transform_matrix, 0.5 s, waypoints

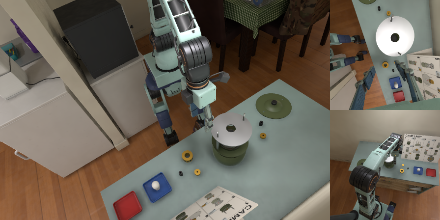R 494 -39 1111, 1 -1 -100, 99 17 1, 70. Base. Camera 878 -192 1706, -63 7 -77, 34 92 -20
matrix: -0.169 0.986 0.010 0.494 0.986 0.169 -0.013 -0.039 -0.015 0.008 -1.000 1.111; gripper: 0.070
base: 0.000 0.000 0.000

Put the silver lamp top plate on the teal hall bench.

matrix: -0.178 0.984 0.006 0.497 0.984 0.178 -0.012 0.044 -0.013 0.004 -1.000 1.117
